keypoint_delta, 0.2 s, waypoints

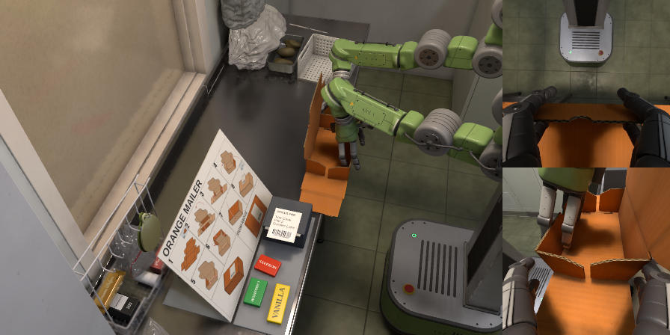R 243 1161 1200, -8 59 -80, -99 2 12, 126, tips 18 -82 142, 18 81 143, -18 82 142, -18 -82 142. L 275 1169 1068, 29 95 -8, -29 1 -96, 90, tips 19 54 147, 18 -52 147, -18 -52 147, -18 53 147. Base. Camera 1998, -4 75 66, 100 5 0

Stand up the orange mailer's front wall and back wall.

R514503483469503487476497524t500500500i500492504m500500500r500500501 L501499502499499493502500502t500499500i500499500m500500500r500500500 B500500500
